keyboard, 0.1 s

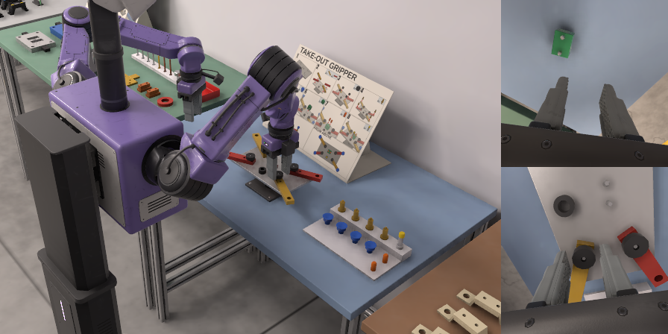R 91 987 1440, 0 100 0, 81 0 59, 38. L -168 967 1727, 0 100 0, -41 0 -91, 40. Base. Camera 1938, 1 56 83, 100 -1 0

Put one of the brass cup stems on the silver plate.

R> d18 r7 s7 q2
